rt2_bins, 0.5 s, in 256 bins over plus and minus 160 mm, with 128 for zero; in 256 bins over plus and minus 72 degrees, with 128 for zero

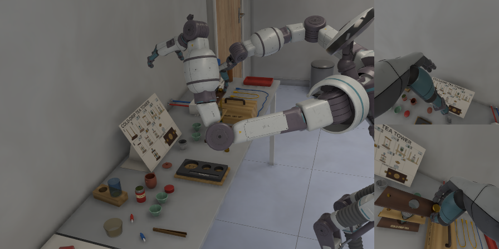R 854 52 278, -1 -2 -100, 98 20 -2, 35, tips 21 30 153, 34 85 155, 9 86 154. L 755 506 603, 54 -34 -77, -53 -85 0, 119, tips 21 14 152, 30 -130 154, 6 -130 154. Base. Camera -613 1602 1189, 67 -58 -47, -68 -72 -8

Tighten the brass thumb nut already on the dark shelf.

0 127 127 129 128 128 194 179 128 128 128 128 128 128 128 128 128 128 128 128 128 128 128 0 128 128 128 128 128 128 128 128 128 128 128 128
